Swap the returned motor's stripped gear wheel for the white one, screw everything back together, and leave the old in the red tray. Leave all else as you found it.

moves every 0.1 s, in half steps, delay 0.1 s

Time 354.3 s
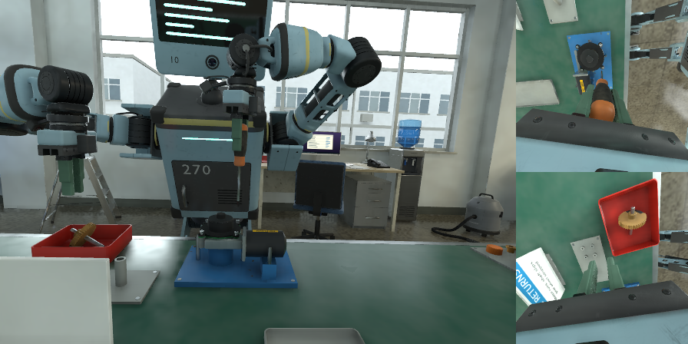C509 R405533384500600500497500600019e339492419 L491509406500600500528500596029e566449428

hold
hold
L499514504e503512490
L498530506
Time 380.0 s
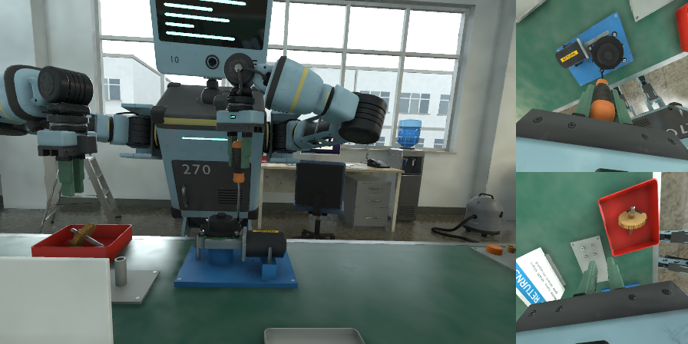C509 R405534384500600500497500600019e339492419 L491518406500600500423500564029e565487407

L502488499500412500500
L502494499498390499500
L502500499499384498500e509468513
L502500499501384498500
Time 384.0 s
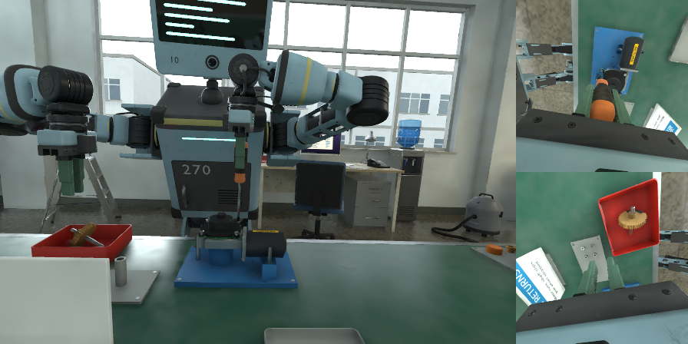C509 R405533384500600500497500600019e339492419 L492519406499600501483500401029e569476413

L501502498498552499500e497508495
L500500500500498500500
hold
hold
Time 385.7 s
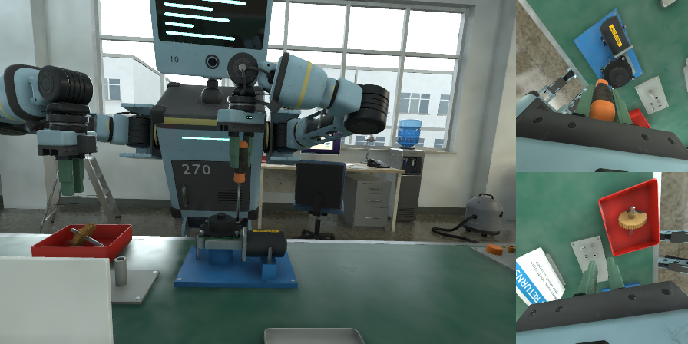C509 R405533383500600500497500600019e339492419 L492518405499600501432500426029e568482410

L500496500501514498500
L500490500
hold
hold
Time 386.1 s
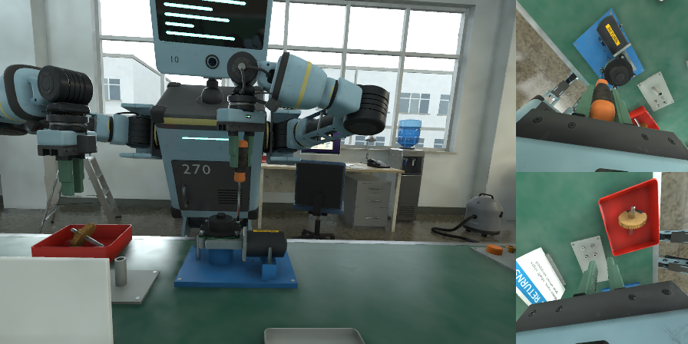C509 R405533383500600500497500600019e339492419 L492518405499600501427500432029e567481410

hold
L498468499500492500500e501460513
L497438497500480500500e497434520
L489442493500448500500e490442516
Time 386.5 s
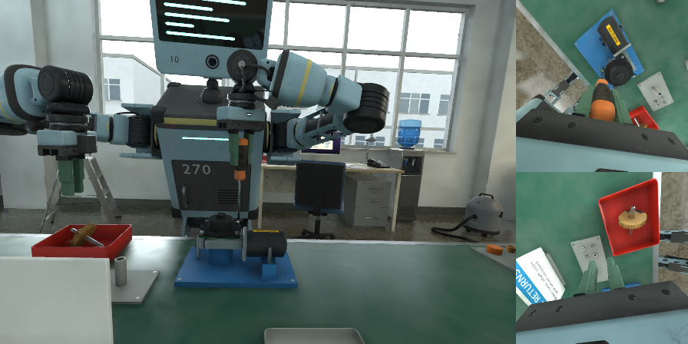C509 R406533383500600500497500600019e339492419 L492515405499600501428500430029e567478411

L483464485500414500500e485456510
L482482481501398498500e483460510
L482490481499396498500e485462510
L482496481499396498500e483468508
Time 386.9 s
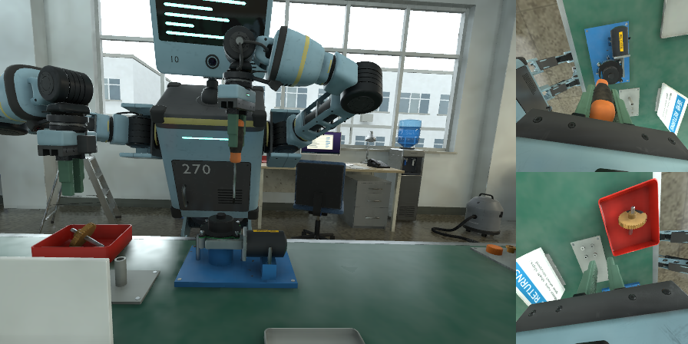C509 R405533383500600500497500600019e339492419 L489506402499600501476501403029e564467414

L484498483500396500500e483480502
L482498483500396500500
L482500481498394499500
L482500481498394499500
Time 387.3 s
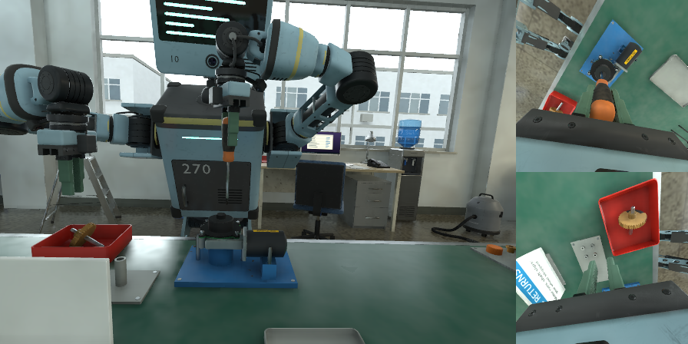C509 R406533383500600500497500600019e339492419 L485505398500600501560501420029e559460415

L482498481500394500500e477468510
L482498481500394500500e476466512
L482498483500396500500e477484502
L484500483501396498500e480502490
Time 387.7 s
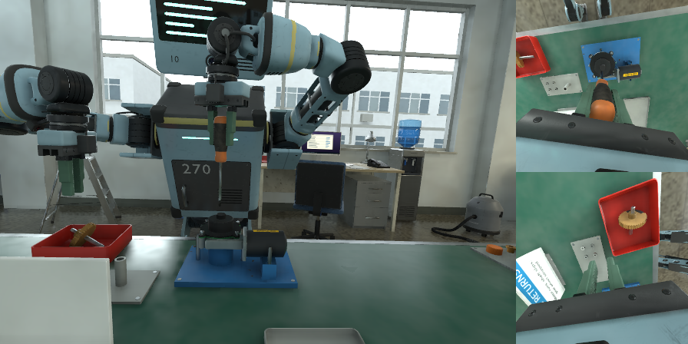C509 R406533383500600500497500600019e339492419 L481506394500600500598500478029e555455417

L484502481501394498500
L482502481498396499500e478492496
L482502483498396499500e479496494
L482504483498394499500e479502492
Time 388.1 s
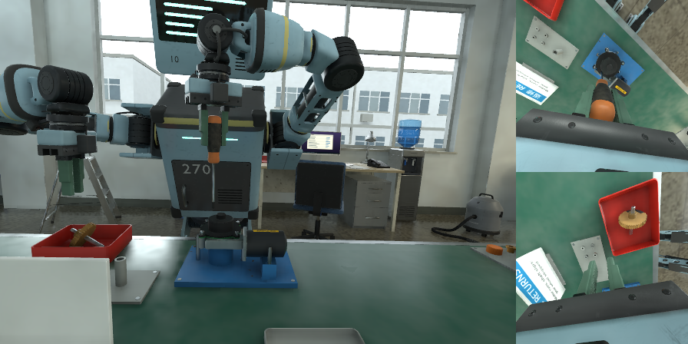C509 R406533383500600500497500600019e339492419 L477506390500600500584500554029e550454415

L482508481498398499500e479502492
L487514486498418499500
L490518491498440499500
L495512495500466500500
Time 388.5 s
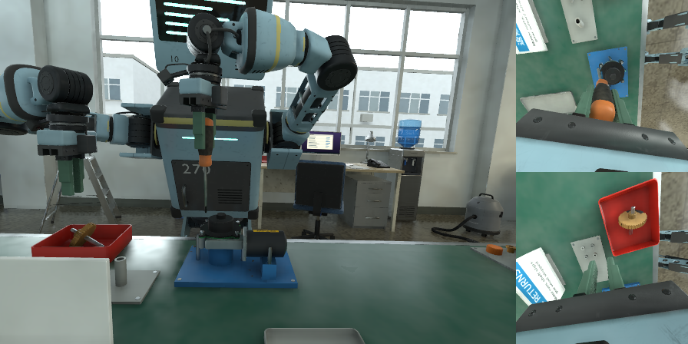C509 R405533383500600500497500600019e339492419 L474508387501600500523500597029e545454414

hold
hold
hold
hold
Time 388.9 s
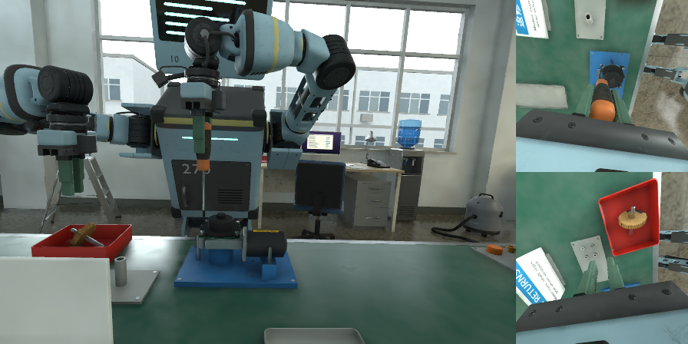C509 R405533383500600500497500600019e339492419 L473509386501600500513500599029e545454414

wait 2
L499514502
L497526503
L498530501
L500526500
L500522500
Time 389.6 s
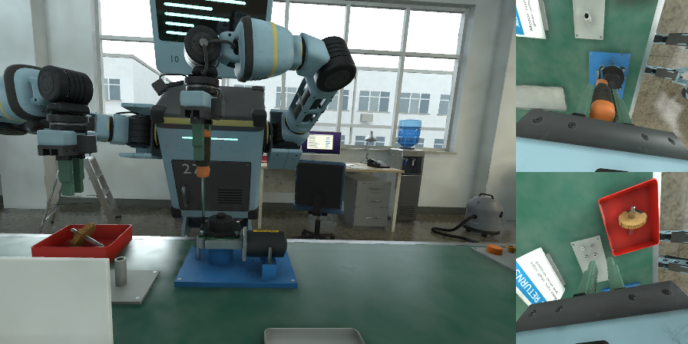C509 R406533383500600500497500600019e339492419 L473514387501600500513500599029e545455413

L500516500
L500512500
L500508500499506502500
L501508502500548500500e506514493
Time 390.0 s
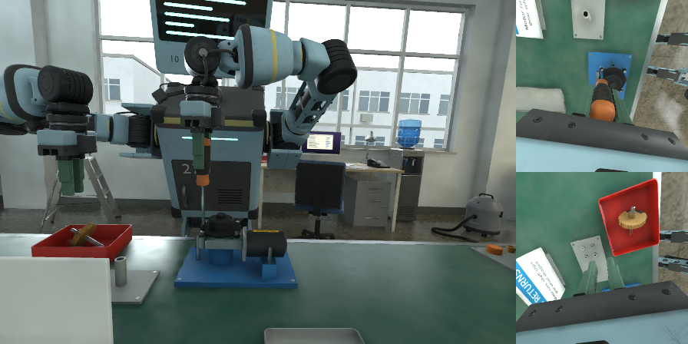C509 R405533383500600500497500600019e339492419 L473517387501600500514500599029e546457412

L501508502500592500500e507524487
L504508501502610501500e510530486
L504508501502616499500e508534484
L504508501502616499500e507536483
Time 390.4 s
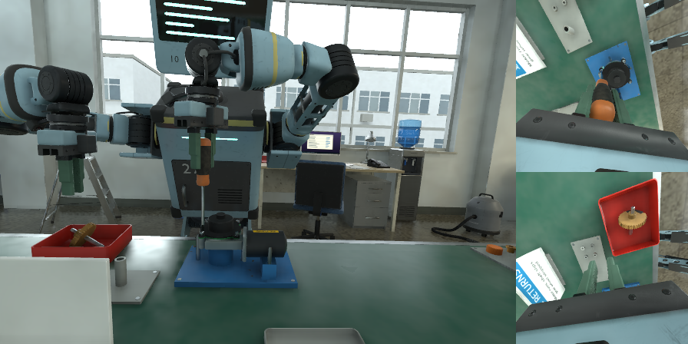C509 R405533384500600500497500600019e339492419 L473517387500600499564501577029e547461410

L504508501502616499500e506534485
L506508500502616499500e506530487
L506508500502618499500e503528488
L506508500502616499500e501530488
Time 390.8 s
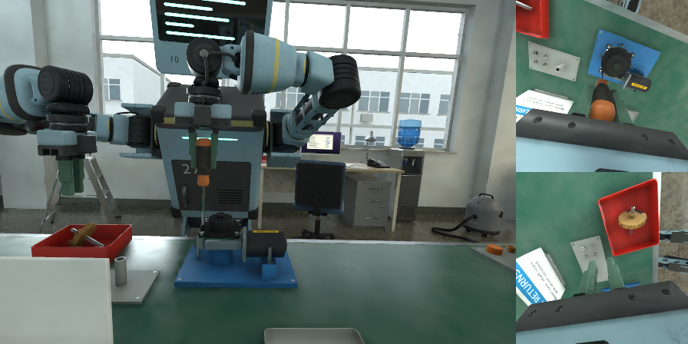C509 R405533384500600500497500600019e339492419 L474517387499600499600501490029e549469407

L504508499503616497500e497530487
L504508499503618497500e497526489
L503510497503618497500e497528489
L503510497503616497500e495530488
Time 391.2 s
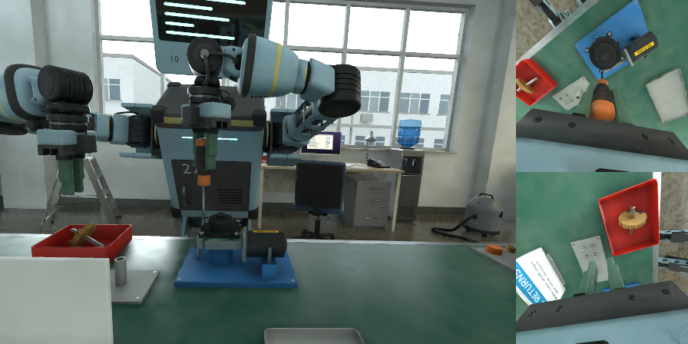C509 R405533383500600500497500600019e339492419 L474517386499600499565500424029e549473405

L502508499503616497500e496526491
L502508499503616497500e498522493
L501508498503618497500e496522493
L501508498503618497500e494522492
